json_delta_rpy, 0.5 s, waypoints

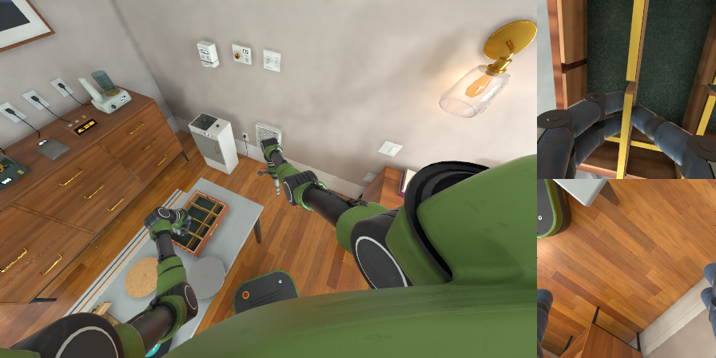R 600 -221 145, 0 0 -100, 100 0 0, 126, tips 0 -75 146, 12 74 147, -12 74 147. L 506 293 88, -13 12 -98, 71 -68 -17, 0, tips 0 10 144, 12 -7 146, -12 -7 146. Base. Camera 101 -22 1010, 51 -17 -84, -32 -95 0

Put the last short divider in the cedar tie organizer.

{"right": {"position": {"x": 0.0, "y": 0.1, "z": 0.1}}, "left": {"position": {"x": -0.6, "y": -0.1, "z": -14.2}, "thumb": {"thumb_x": 0.0, "thumb_y": -19.1, "thumb_z": -9.1}, "index": {"index_x": 0.0, "index_y": 18.0, "index_z": -9.0}, "middle": {"middle_x": 0.0, "middle_y": 17.9, "middle_z": -9.9}}, "base": {"forward": 0.0, "left": 0.1, "turn_left": 0.0}}
